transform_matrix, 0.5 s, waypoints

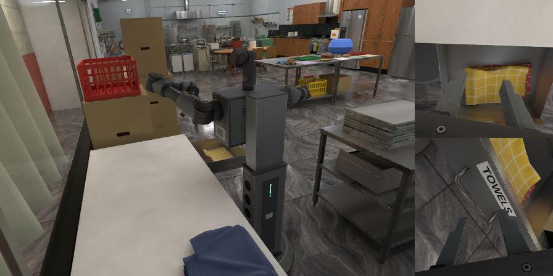R 441 -247 797, 18 65 -74, 35 66 66, 38. L 411 174 961, 9 -6 -99, 96 -26 11, 44. Base. Camera -1117 763 1604, 84 -37 -40, -42 -91 -5
right matrix: -0.918 0.354 0.181 0.441 0.382 0.660 0.647 -0.247 0.110 0.662 -0.741 0.797; gripper: 0.038
left matrix: 0.270 0.958 0.093 0.411 0.962 -0.265 -0.063 0.174 -0.036 0.107 -0.994 0.961; gripper: 0.044
base: 0.000 0.000 0.000

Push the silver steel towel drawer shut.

right matrix: -0.995 0.061 0.081 0.455 0.102 0.576 0.811 -0.239 0.002 0.815 -0.580 0.727
left matrix: 0.270 0.958 0.093 0.412 0.962 -0.265 -0.063 0.174 -0.036 0.106 -0.994 0.960
